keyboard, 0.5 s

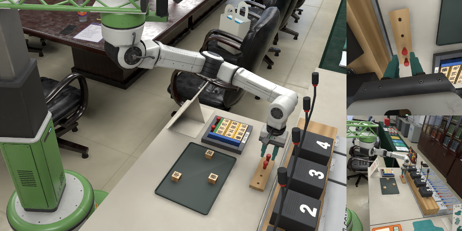R 399 947 1003, -1 100 0, -91 -1 42, 32. Base. Camera 1042, 2 61 80, 100 -3 0

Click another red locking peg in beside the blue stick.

> f10
